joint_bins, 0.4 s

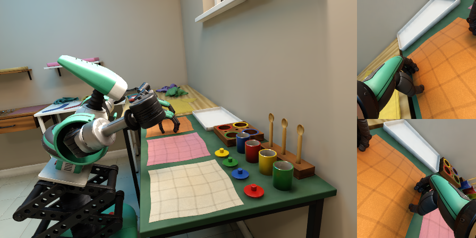R joints 140 26 -93 123 74 -91 99, 493 15 795, 0 0 -100, 100 -4 0, 45, tips 15 17 124, 21 77 125, 4 77 125, -12 77 122, -27 80 109. L joints 130 79 -85 138 73 -80 58, 509 216 795, 1 0 -100, -100 4 -1, 45, tips 15 -17 124, 21 -76 125, 4 -77 125, -12 -77 122, -28 -80 109. Torso joints 30. Base. Camera 376 -1006 1189, 16 94 -31, 97 -20 -11

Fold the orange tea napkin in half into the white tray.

128 128 128 128 128 128 128 41 129 149 123 128 118 126 128 122 127 128 123 128 128 123 128 129 128 129 128 129 127 128 46 129 109 124 128 136 127 128 132 127 128 132 128 128 133 128 128 128 128 128
